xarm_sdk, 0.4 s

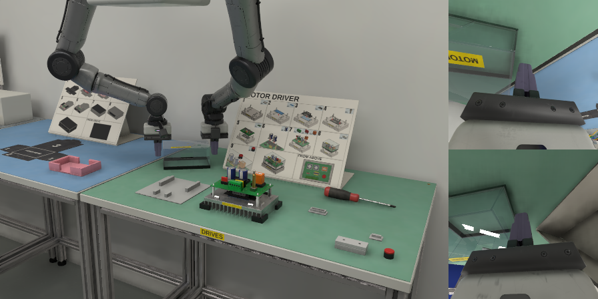R 365 80 901, 0 -1 -100, 74 -67 1, 0. L 213 216 902, -1 1 -100, -75 67 1, 0. Base. Camera -798 -924 1349, 74 61 -28, 64 -77 1
right.set_servo_cartesian([364.7, 79.8, 901.2, 179.6, 0.2, 48.1])
right.set_gripper_position(0)
left.set_servo_cartesian([212.6, 216.1, 901.7, 179.3, 0.2, -131.8])
left.set_gripper_position(0)
base.move(0.0, 0.0, 0.0)

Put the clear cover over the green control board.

right.set_servo_cartesian([355.0, 87.4, 896.1, 179.6, 0.1, 48.2])
right.set_gripper_position(3)
left.set_servo_cartesian([222.3, 207.8, 896.8, 179.4, 0.3, -131.9])
